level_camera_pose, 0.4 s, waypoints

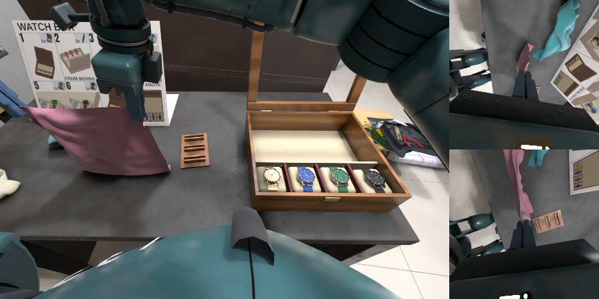R -160 220 283, -20 98 1, 1 -1 100, 2. L -385 216 289, 20 98 0, 5 -1 100, 2. Base. Head 6 49. Camera 429, 0 75 66, 100 0 0
R460555321480598501501499600002 L404554322520598500505499600002 B500500500 E500500

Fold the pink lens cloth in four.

R460558315480598500501500600000 L404557317521598500505499600000
